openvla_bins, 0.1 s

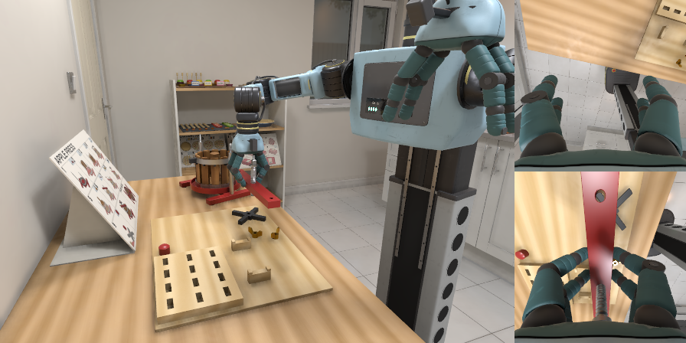R -26 23 890, 0 96 27, 93 -10 36, 25, tips 19 -20 130, 19 21 131, -19 21 131, -19 -20 130. L 234 -69 394, 0 96 28, -51 -24 82, 112, tips 19 66 131, 19 -66 131, -19 -66 131, -19 66 131. Base. Camera 1212, 0 -96 -28

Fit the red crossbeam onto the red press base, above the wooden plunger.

120 114 143 128 124 127 23 128 128 128 128 128 128 128 128 128 128 128 128 128 128 128 128 128 128 255 128 128 128 128 128 128 128 128 128 128 128 128 128 128 128
